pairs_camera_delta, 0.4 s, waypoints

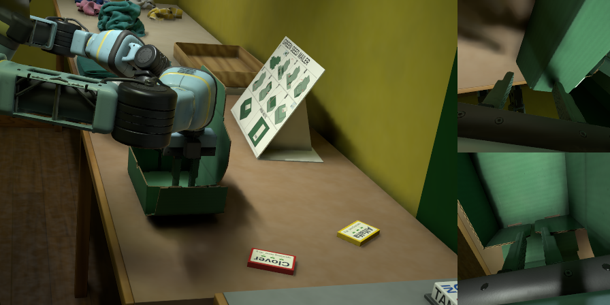R -97 67 1442, -12 92 36, 95 0 32, 25. L -225 -34 1635, -14 94 -31, 45 -21 -87, 62. Base. Camera 660, 12 -93 -36

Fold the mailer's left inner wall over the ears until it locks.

R: position x=+0 y=+13 z=+3 rotation rx=-0.5 ry=-0.2 rz=+0.3 grip=+2 | L: position x=+9 y=+20 z=-12 rotation rx=+10.4 ry=+1.7 rz=+13.7 grip=-27 | base forward=+0 left=+0 turn_left=+0.0
